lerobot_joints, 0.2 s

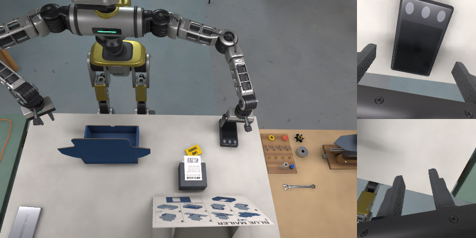R joints 82 63 -88 114 83 -88 22, 399 -269 151, 1 -2 -100, 50 -87 2, 35. L joints 77 79 -91 68 93 -76 -15, 395 584 103, 0 0 -100, -7 -100 0, 110. Torso joints 444. Base. Camera 937 195 1176, -47 10 -88, 4 100 9
{"right_j1.pos": 81.9, "right_j2.pos": 62.6, "right_j3.pos": -87.9, "right_j4.pos": 114.2, "right_j5.pos": 83.3, "right_j6.pos": -87.5, "right_j7.pos": 21.8, "right_grip.pos": 32, "left_j1.pos": 76.7, "left_j2.pos": 78.8, "left_j3.pos": -90.8, "left_j4.pos": 67.8, "left_j5.pos": 93.0, "left_j6.pos": -76.3, "left_j7.pos": -15.4, "left_grip.pos": 100, "t1.pos": 443.7, "forward.pos": 0.0, "left.pos": 0.0, "turn_left.pos": 0.0}

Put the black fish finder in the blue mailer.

{"right_j1.pos": 82.0, "right_j2.pos": 62.6, "right_j3.pos": -87.9, "right_j4.pos": 114.2, "right_j5.pos": 83.3, "right_j6.pos": -87.6, "right_j7.pos": 21.8, "right_grip.pos": 32, "left_j1.pos": 73.2, "left_j2.pos": 77.3, "left_j3.pos": -91.5, "left_j4.pos": 66.1, "left_j5.pos": 94.1, "left_j6.pos": -72.3, "left_j7.pos": -15.9, "left_grip.pos": 100, "t1.pos": 443.6, "forward.pos": 0.1, "left.pos": 0.0, "turn_left.pos": 0.0}
